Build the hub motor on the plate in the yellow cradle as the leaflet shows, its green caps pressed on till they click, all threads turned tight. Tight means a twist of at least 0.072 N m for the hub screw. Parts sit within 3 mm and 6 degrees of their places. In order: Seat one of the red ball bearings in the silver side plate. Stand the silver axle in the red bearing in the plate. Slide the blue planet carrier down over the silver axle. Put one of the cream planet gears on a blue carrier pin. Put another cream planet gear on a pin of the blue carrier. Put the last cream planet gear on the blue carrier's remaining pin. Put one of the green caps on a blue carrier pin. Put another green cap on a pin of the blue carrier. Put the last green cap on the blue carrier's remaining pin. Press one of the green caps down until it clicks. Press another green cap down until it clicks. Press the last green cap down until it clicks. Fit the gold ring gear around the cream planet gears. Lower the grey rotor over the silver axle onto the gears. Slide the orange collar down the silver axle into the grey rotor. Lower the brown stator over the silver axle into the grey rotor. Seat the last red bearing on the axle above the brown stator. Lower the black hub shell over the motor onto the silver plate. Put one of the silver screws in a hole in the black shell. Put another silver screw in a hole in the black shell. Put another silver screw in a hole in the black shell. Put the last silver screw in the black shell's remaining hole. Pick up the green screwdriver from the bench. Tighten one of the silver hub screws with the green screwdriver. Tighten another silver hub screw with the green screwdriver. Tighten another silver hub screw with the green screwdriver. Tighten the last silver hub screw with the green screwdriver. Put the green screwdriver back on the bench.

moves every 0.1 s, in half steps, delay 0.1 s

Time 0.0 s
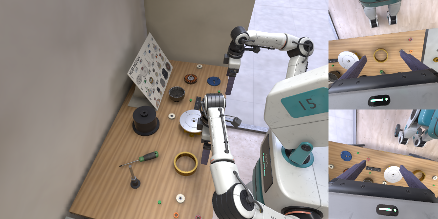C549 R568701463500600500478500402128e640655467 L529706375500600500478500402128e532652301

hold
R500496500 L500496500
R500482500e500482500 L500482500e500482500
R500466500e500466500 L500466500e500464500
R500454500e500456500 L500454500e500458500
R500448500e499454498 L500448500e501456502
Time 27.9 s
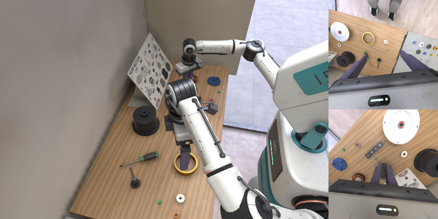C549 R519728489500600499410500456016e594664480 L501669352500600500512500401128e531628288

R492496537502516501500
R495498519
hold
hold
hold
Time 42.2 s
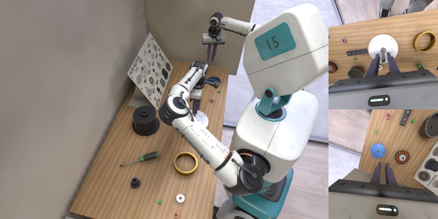C549 R561728546500600499400500505016e621664503 L527727445500600500474500403028e497648377

R529562469485516502540 L500446500
R530570467481520501540 L496454493
R525572470479520502540 L486468482
R517564476482518503532 L475484464
R510550486489512503500 L465498447e467488447
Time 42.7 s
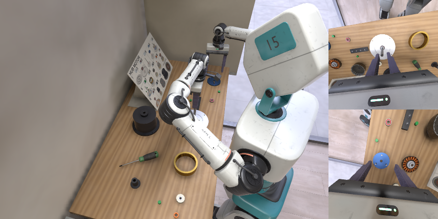C549 R568744539497599485402500519095e629671503 L525715443500600500474500403028e497643374

R504530493493506502500 L454508432e459492431
R501512498 L445516421e454500419
L442522416e455508415
L441524413e460512412
L443526414e466516412
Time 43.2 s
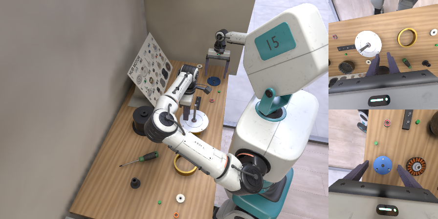C549 R569752537494598479403500525108e630674503 L512718424500600501474501403028e485642354

L442528416e472520412
L446526423e479520418
L454524432
L463520444
L472514459
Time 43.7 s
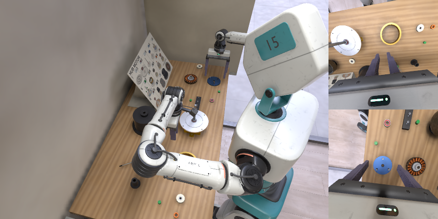C549 R569752537494598479403500525108e630674503 L497725402500600501474501403028e477648330

L482508476
hold
hold
L500500500
hold
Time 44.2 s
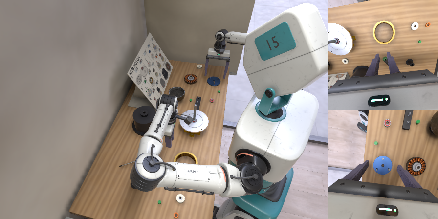C549 R569752537494598480403500525108e630674503 L493727396500600500474500403028e477650324

R500508500
R499524502
R499538502
R499544502
R500538500
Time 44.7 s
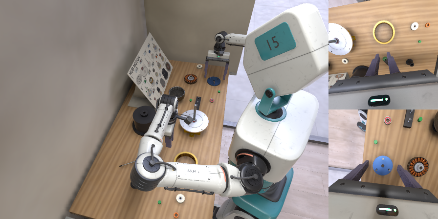C549 R569756537494598479403500525108e629675503 L492727396500600500474500403028e477650324

R498530499
R500518500
R500508500
hold
hold
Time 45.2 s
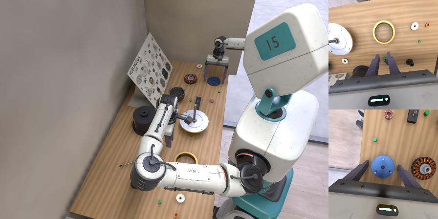C549 R569763537494598479403500525108e628678503 L492727396500600500474500403028e477650324

R500500500501500498460
R500500500501500498460
R500500500500500500460
hold
R500500500500500500460
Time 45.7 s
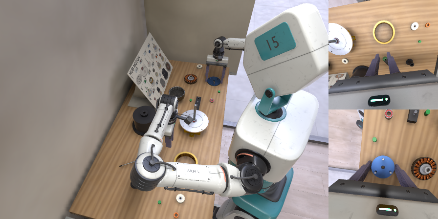C549 R569764537495598480403500525087e627678503 L492727396500600500474500403028e477650324

R500500500500500500490
R500490500500500500490
R500474500500500500490
R496454493
R491436481500498500500e516474496
R483428462500496500500e513468497
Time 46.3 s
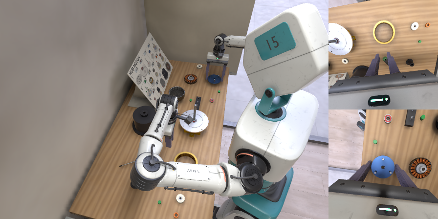C549 R568757536495598480403500525088e629676503 L492727396500600500474500403028e477650324

R476428444500494500500
R470432429500492500500
R463438422498492501500
R463444415498490501500
R462448413498488499500
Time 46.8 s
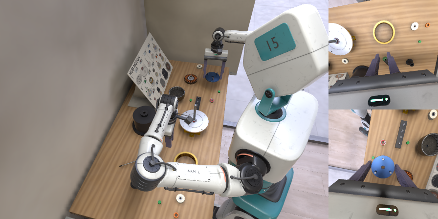C549 R560739518496598480402500519088e632669502 L492727396500600500474500403028e477650324

R460454410498486499500
R459458408498486499500
R459460408500486500500e469476500
R461462406499486502500e463472498
R459464406498486501500e453476497
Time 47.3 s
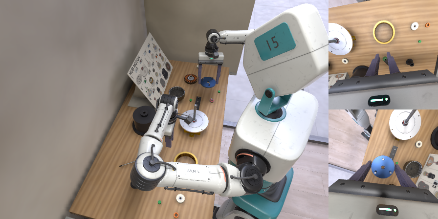C549 R549727493499598480400500505088e626664503 L492727396500600500474500403028e477650324

R459464406498486499500e445476495
R459464408500486500500e444470491
R459466408499488502500
R459468406498490501500
R459470406498490499500
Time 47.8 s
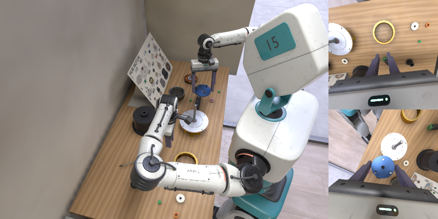C549 R537717467501598479400500493088e611657501 L492727396500600500474500403028e477650324

R462474413500492500500
R465480422e443474474
R471488438499496502500e456480478
R481500455e467492485
R488504474e480498490
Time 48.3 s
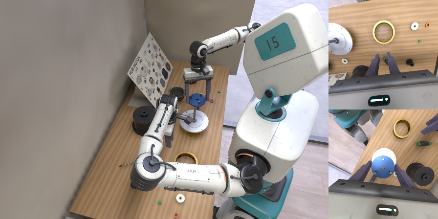C549 R528713446503598480401500487088e594650495 L492727396500600500474500403028e477650324

R494502490
hold
hold
hold
R500508500
R500518500500498500500
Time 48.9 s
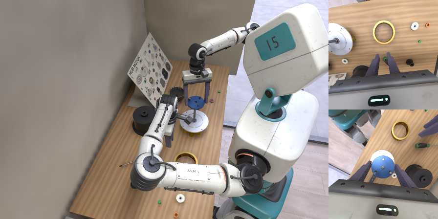C549 R527713444503598479401500487088e591650493 L492727396500600500474500403028e477650324

R502518501
R502516501
R500524500
R500534500
R500548500
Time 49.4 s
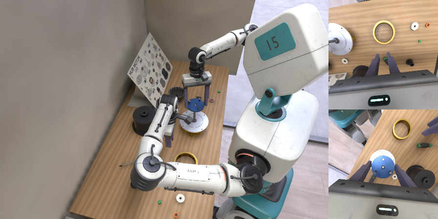C549 R527719444503598480401500486088e591653494 L492727396500600500474500403028e477650324

R500558500
R501564498e493524504
R500566500e495524505
R500562500e493524502
R502552501
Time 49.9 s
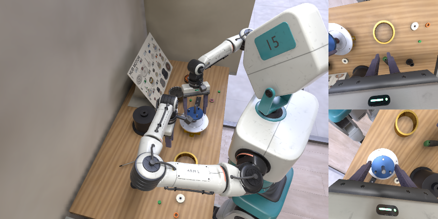C549 R527736443503598479401500486088e589660496 L492727396500600500474500403028e477650324

R502538501
R500524500
R500512500
hold
hold
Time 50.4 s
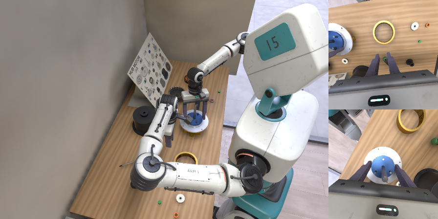C549 R527745443503598479401500486088e588664496 L492727396500600500474500403028e477650324

R500502500500500500512
hold
hold
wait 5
R500490500
R500470500
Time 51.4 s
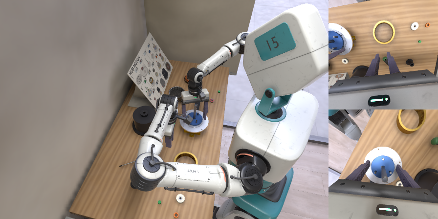C549 R527746443503598479401500486100e588664496 L492727396500600500474500403028e477650324

R501458502
R502458509
R504468524
R508480546502500499500
R510490569506502500460
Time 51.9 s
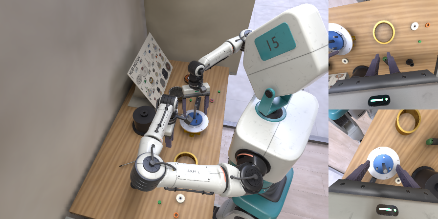C549 R527736446503598480401500486100e591661496 L492727396500600500474500403028e477650324

R512496586508502502460e542494514
R515500597508502500460
R517504604510502501500
R517508606514502502460
R517508606516502502500
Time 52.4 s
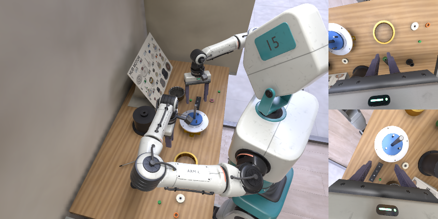C549 R531735470502599486401500488076e602661500 L492727396500600500474500403028e477650324

R517508606516504500500e531500507
R516510608518504501500e530496504
R516510608520504501500
R516510608520504501500
R516510608520504501500
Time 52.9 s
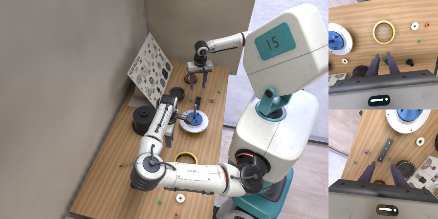C549 R536738500500600502400500491058e611662502 L492727396500600500474500403028e477650324

R517512606520504501500
R517512606522504502500
R517512606522506502500
R517512606520504501500e504504501
R515514606518504501500e500504500
